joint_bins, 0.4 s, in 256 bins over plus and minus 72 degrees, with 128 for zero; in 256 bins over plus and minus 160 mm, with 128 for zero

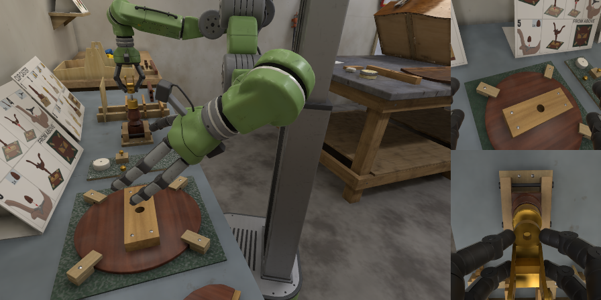R joints -16 -6 69 38 43 -125 31, 521 -75 206, 1 -1 -100, 88 47 0, 22, tips 18 -17 146, 18 21 146, -18 21 146, -18 -19 146. L joints 103 -21 42 85 129 -160 87, 209 493 252, 80 -13 -58, -1 -98 21, 126, tips 18 74 147, 18 -74 147, -18 -74 147, -18 74 147. Torso joints 803. Base. Camera 27 859 484, 11 -87 -48, -99 -15 4

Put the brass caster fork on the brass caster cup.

128 129 125 128 126 132 126 14 128 128 128 128 128 128 128 128 128 128 128 128 128 128 128 128 128 128 128 255 128 128 128 128 128 128 128 128 128 128 128 128 128 128 128 128
